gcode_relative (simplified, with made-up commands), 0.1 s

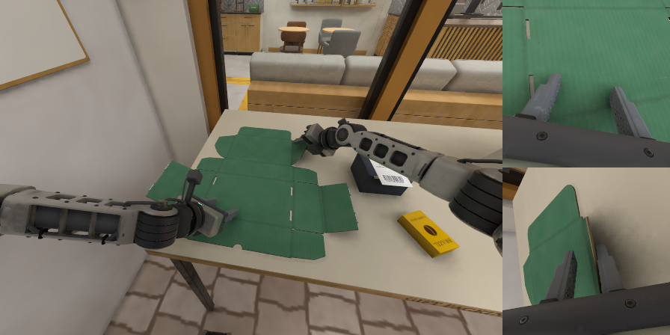R 703 -124 35, 63 47 -62, -7 -76 -64, 25. L 414 110 18, 68 -32 -66, -43 -90 0, 61. Base. Head 5 43. Camera 122 7 444, 73 6 -68, 9 -100 0

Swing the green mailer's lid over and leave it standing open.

T1 G91 G1 X0.3 Y0.2 Z-0.6 A0.0 B0.0 C0.0 S0.0
